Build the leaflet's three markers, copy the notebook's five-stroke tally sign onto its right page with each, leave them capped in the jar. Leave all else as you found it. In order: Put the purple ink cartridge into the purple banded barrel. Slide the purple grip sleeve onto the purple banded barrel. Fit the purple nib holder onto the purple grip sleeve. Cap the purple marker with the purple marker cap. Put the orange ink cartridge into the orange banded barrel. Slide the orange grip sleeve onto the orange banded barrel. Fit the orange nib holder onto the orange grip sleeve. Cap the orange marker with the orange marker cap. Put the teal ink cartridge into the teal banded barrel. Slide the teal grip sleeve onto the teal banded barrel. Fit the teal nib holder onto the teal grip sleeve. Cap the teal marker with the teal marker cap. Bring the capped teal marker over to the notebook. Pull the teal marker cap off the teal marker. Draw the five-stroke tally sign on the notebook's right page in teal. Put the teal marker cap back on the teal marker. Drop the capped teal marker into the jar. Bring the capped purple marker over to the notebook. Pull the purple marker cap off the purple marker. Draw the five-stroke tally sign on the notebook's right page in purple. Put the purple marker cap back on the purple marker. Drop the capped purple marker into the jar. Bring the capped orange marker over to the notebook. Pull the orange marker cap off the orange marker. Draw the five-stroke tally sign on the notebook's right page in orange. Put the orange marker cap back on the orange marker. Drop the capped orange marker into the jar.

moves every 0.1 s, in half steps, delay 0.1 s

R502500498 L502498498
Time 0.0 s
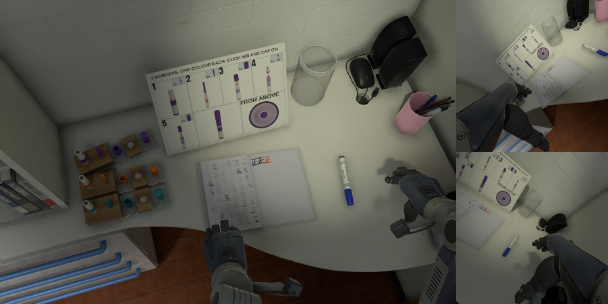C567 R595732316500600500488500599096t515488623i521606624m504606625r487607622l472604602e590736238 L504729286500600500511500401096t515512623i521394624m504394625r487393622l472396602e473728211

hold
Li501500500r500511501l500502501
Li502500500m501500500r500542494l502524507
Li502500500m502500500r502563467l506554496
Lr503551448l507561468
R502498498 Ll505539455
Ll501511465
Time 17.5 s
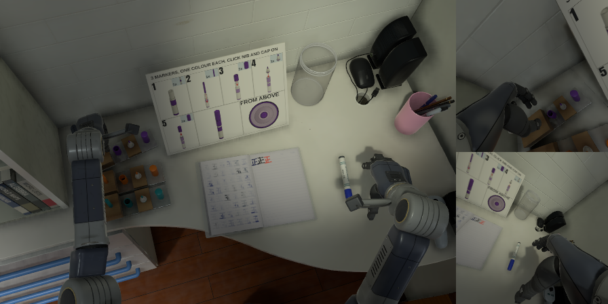C567 R581733324500600500506500600096t515488623i521606624m504606625r487607622l472604602e561736249 L422761365501600500537499407029t515475625i523431626m506431625r491460566l478460559e436717263

L516540503
L510522501
L506510500
hold
hold
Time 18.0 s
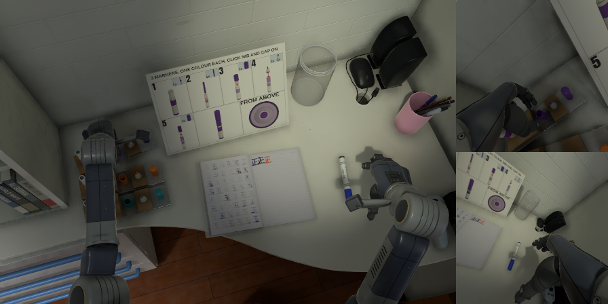C567 R580732324500600500506500600096t515488623i521606624m504606625r487607622l472604602e561736249 L424770367500600500537500407029t515475625i523431626m506431625r491460566l478460559e440720264

hold
hold
hold
L503496499
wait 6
L501510498
L501520498500502500500
L503526499
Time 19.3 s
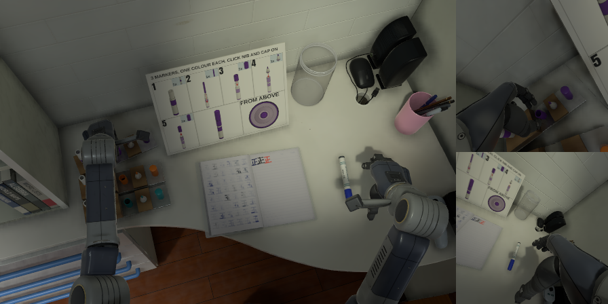C567 R580732324500600500506500600096t515488623i521606624m504606625r487607622l472604602e561736249 L424771367500600500537500407029t515475625i523431626m506431625r491460566l478460559e440720264

L503522497
L501514496
hold
hold
Lt500494500i500505500m500504500
Lt500493500i500506500m500505500
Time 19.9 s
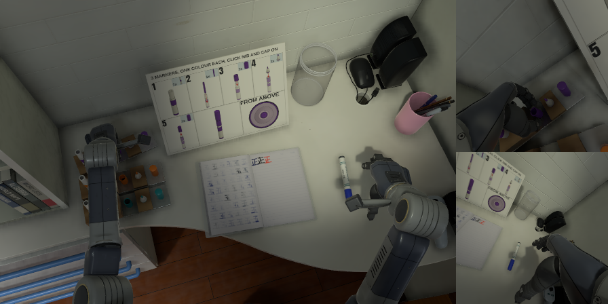C567 R580732324500600500506500600096t515488623i521606624m504606625r487607622l472604602e561736249 L424775367500600500536500407028t515475625i523431626m506431625r491460566l478460559e441721264

Lt500493500i500506500
Lt500494500i500506500m500505500
Lt500495500i500506500m500505500
Lt500499499i500501499m500505500
Lm500505500
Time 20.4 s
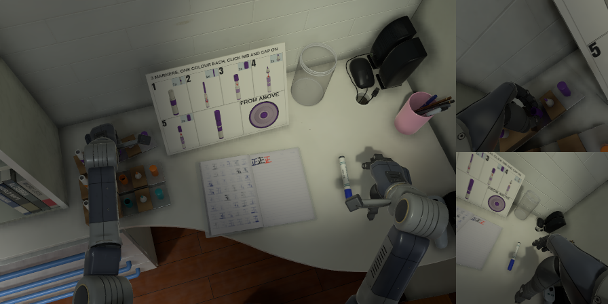C567 R580732324500600500506500600096t515488623i521606624m504606625r487607622l472604602e561736249 L424775367500600500537500407014t515467625i524439626m506438625r491460566l478460559e441721264

Lm500505500
Lm500502500
Lt501494499i500502500m500500499
Lr500500498l501500498
Lr500500497
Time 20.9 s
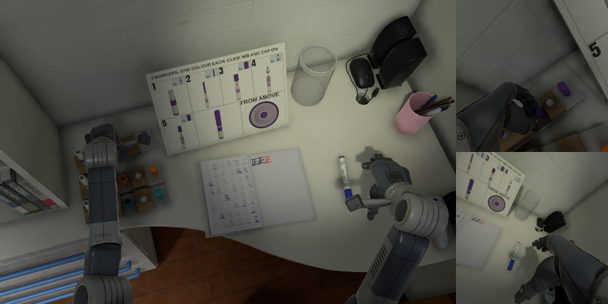C567 R580732324500600500506500600096t515488623i521606624m504606625r487607622l472604602e561736249 L424775367500600500537500407012t515467624i524438625m506441625r491460566l478460559e441721264

Lt500496499i499504499m500502499l501500497
Lt500497499r499500497
Lr499499498
L503494499
L503482499
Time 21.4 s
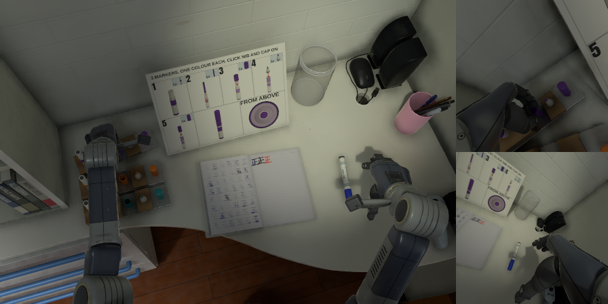C567 R580732324500600500506500600096t515488623i521606624m504606625r487607622l472604602e561736249 L424775367500600500537500407012t515467624i523438626m506442625r490460562l479460556e441721264

L501464498
L492440493
L482420490e473474497
L475408485e469466498
L470412482498500499500e472466497
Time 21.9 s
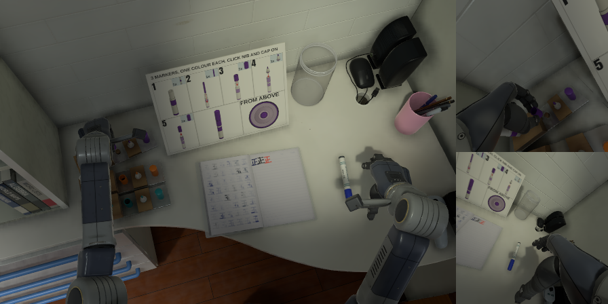C567 R580732324500600500506500600096t515488623i521606624m504606625r487607622l472604602e561736249 L422763366500600500537500407012t515467624i523439626m506442625r490459561l479460556e438718263

L450436473
L434464465
L439484469
L455494477
L473498485
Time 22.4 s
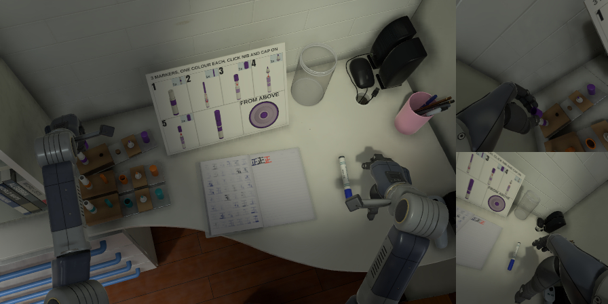C567 R580732324500600500506500600096t515488623i521606624m504606625r487607622l472604602e561735249 L408749359500600499537499407012t515467624i523439626m506442625r490459561l479460556e432712259

L487498489
hold
hold
L503498499
hold
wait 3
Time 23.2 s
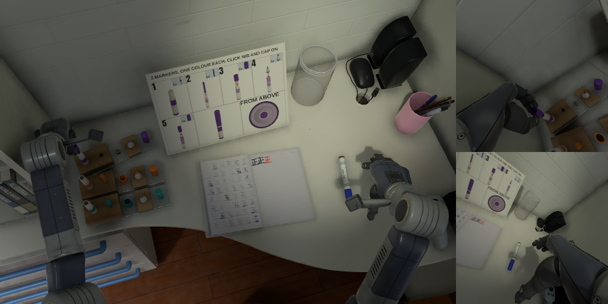C567 R580732324500600500506500600096t515488623i521606624m504606625r487607622l472604602e561735249 L404749357500600499537499407012t515467624i523439626m506442625r490459561l479460556e431712258

Lm500501500r500499499l500499499
hold
hold
L502504494508500496500
L503510492513500494500
L501514492
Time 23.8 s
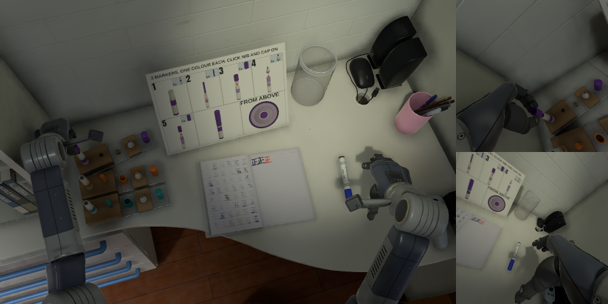C567 R580732324500600500506500600096t515488623i521606624m504606625r487607622l472604602e561735249 L404750357501600501536501407012t515467624i523439626m506442625r490458561l478459555e431713257

L501516496503500499500
L503520499
L504524499
L503524499
L501520498t500497499i500502499m500501500e501502498
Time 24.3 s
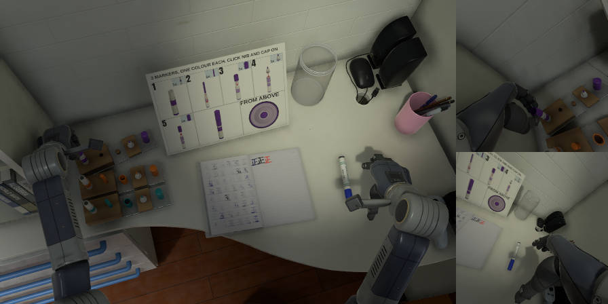C567 R580732324500600500506500600096t515488623i521606624m504606625r487607622l472604602e561735249 L405755356503600505537503407012t514467624i523439626m506442625r490458561l478459555e433717255

L501512496t500499500i500501500m500501500
Lt500501500i500499500m500499500
Lt500502500i500498500m500497500
Lt500503500i500496500m500496500
Lt500505500i500495500m500495500
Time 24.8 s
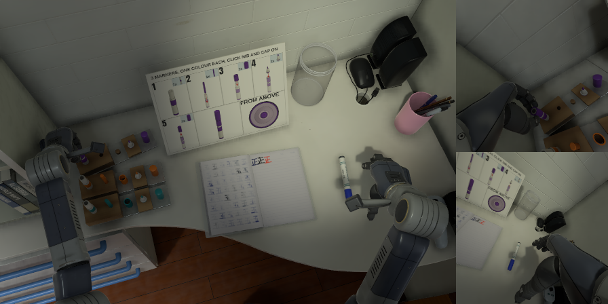C567 R580732324500600500506500600096t515488623i521606624m504606625r487607622l472604602e561736249 L404759356503600505537504407014t514468624i524437626m506441625r490458561l478459555e433717255

Lt501506500i500495500m500492500r500500502l500500502
Lr500502503l500502503
Lr500502503
Lr500501503l501501503
hold
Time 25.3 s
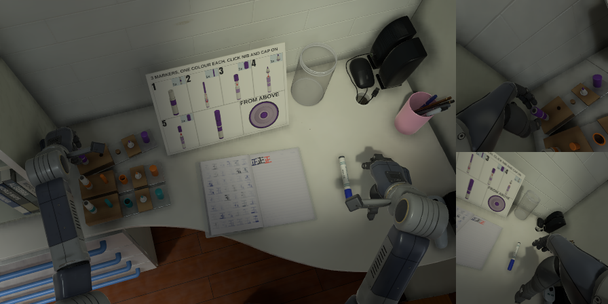C567 R580732324500600500506500600096t515488623i521606624m504606625r487607622l472604602e561736249 L404759356503600505537504407028t515475624i524431626m506431625r490460565l479461559e433717255

hold
L503484499r500500501
L508472501t500497500i500503500m500503500
L535468516t500495499m500502499r500499500l500500499
L567472533497500501500t500497500i500503500m500503500l500500501
L587484544497500503500t500497499i500502499l500500499
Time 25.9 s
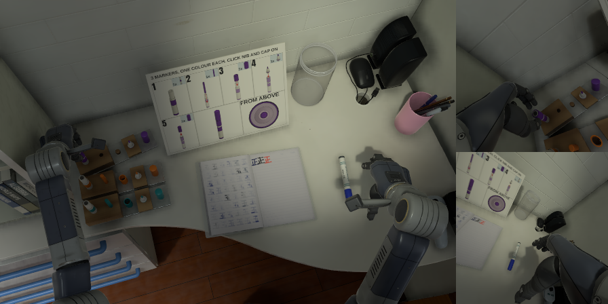C567 R580732324500600500506500600096t515488623i521606624m504606625r487607622l472604602e561736249 L409754359503600505537503407023t515472624i524434626m506434625r490460566l479461559e434716258

L590502545497500503500t500501501i500501500r500500501l500500501
L582532538495500503500e521502537
L566556530495500503500e523506531
L546556522
L532542513499500502500
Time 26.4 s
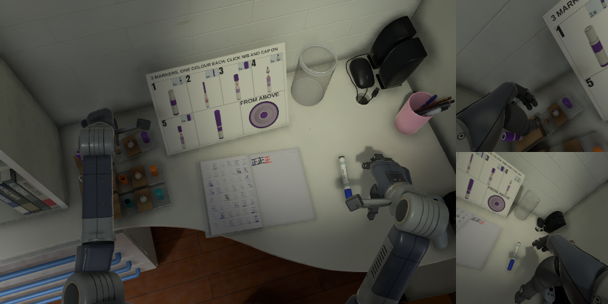C567 R581732324500600500506500600096t515488623i521606624m504606625r487607622l472604602e561736249 L429759369501600501537501407022t515472625i524435626m506435625r490460566l478461560e438717266

L519524506
L510510501
L504504499
L503500499
hold
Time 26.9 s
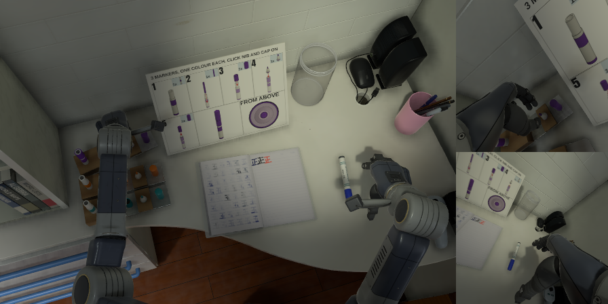C567 R580732324500600500506500600096t515488623i521606624m504606625r487607622l472604602e561736249 L433766371500600501537500407022t515472625i524435626m506435625r490460566l478461560e441719268

hold
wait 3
L501510498
L501524496
L503528497
L503526499499500502500
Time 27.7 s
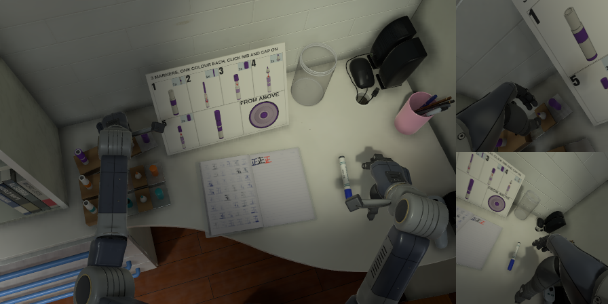C567 R580732324500600500506500600096t515488623i521606624m504606625r487607622l472604602e561736249 L433769371500600500537500407022t515472625i524435626m506435625r490460566l478461560e442720268

L501528498
L503526497
L503514497
hold
L501498498
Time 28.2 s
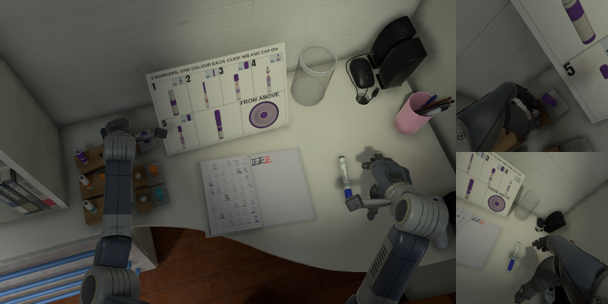C567 R580732324500600500506500600096t515488623i521606624m504606625r487607622l472604602e561736249 L433776371499600500537500407022t515472625i524435626m506435625r490460566l478461560e444721268

Lt500494500i500505500m500504500
Lt500493500m500505500
Li500506500m500505500
Lt500494500i500506500m500505500
Lt500494500i500506500m500505500
Lt500494500i500506500m500505500
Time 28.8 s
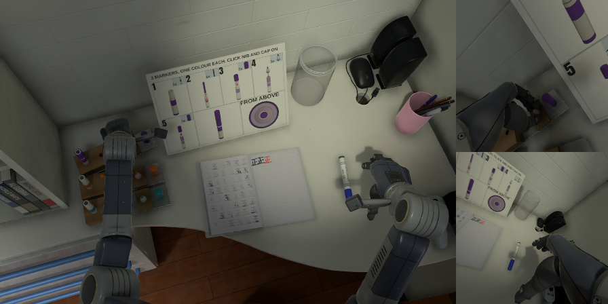C567 R580732324500600500506500600096t515488623i521606624m504606625r487607622l472604602e561736249 L433776371499600500537500407009t515465625i524442626m506441625r490460566l478461560e444721268

Lt500499499i500501499m500505500
Lt500494498i499504499m500501499l500500499
Lt501489497i499505498m500503498r500500498l500500498
Lm500502498r500500497l501500497
hold
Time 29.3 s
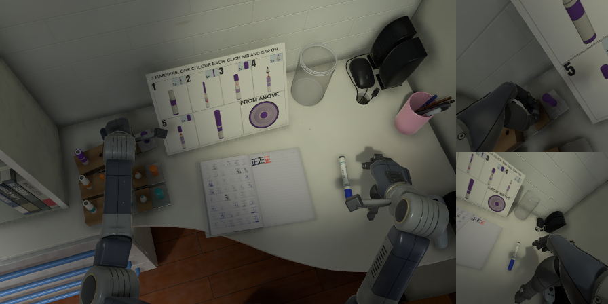C567 R580732324500600500506500600096t515488623i521606624m504606625r487607622l472604602e561736249 L433776371499600500537500407005t514463625i524444626m506443626r490460566l478461559e444721268

Lm500504498r500500497l501499497
hold
Lr500500497l500500498
Ll500499498
L503494499
L503476499r500499498
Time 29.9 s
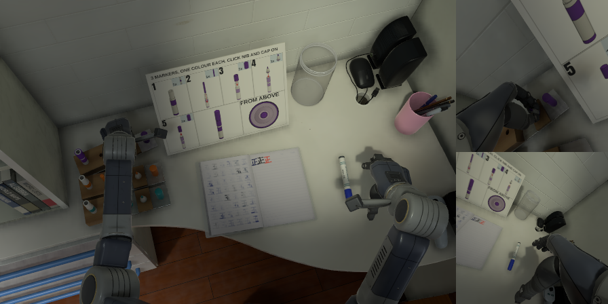C567 R580732324500600500506500600096t515488623i521606624m504606625r487607622l472604602e561736249 L433776371499600500537500407004t514463625i525444626m507443626r490460561l479460555e444721268

L499456497e484484503
L488438492
L475428485
L468420481
L463420479
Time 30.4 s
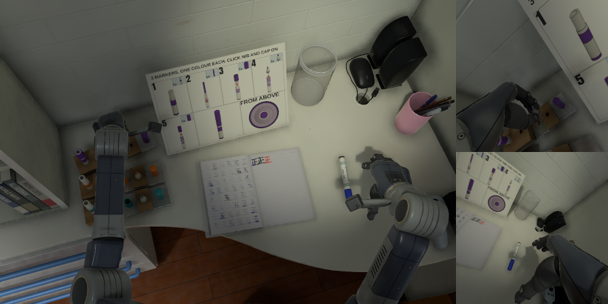C567 R580732324500600500506500600096t515488623i521606624m504606625r487607622l472604602e561736249 L431764370499600500537500407004t514462625i525444626m507443626r490459559l479459554e440718266

L450438473498500499500t502492497i498506498
L436458466
L425478460e475486473
L424492462e477486473
L441498468
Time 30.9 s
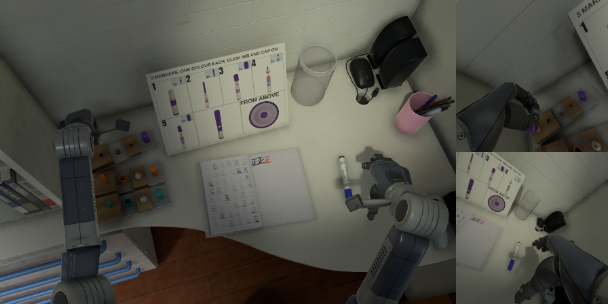C567 R580732324500600500506500600096t515488623i521606624m504606625r487607622l472604602e561736249 L415750362500600500537500407004t515463625i524444626m507443626r490459559l479459554e433714261

L461498478
L479498487
L490498492
hold
L499496497
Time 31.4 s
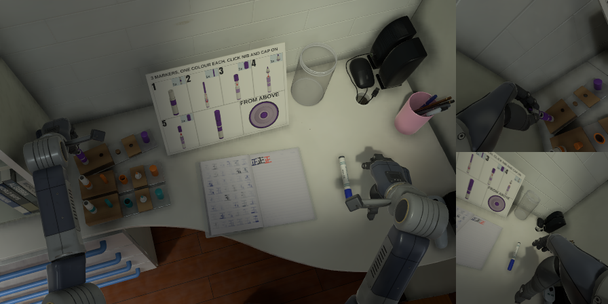C567 R580732324500600500506500600096t515488623i521606624m504606625r487607622l472604602e561736249 L405750357500600499537500407004t515463625i524444626m507443626r490459559l479459554e431712258

hold
Lt503492498m499505497
hold
hold
Lt502491498m500501500
